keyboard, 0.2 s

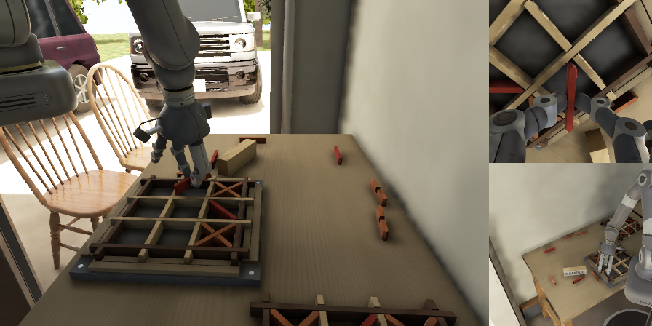R -127 320 595, 1 99 13, -65 -9 75, 6, tips 0 -16 176, 30 115 165, 0 14 179, -30 108 169. Base. Camera 396, -1 44 90, 100 3 0

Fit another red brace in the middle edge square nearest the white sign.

> f4 w1 x6
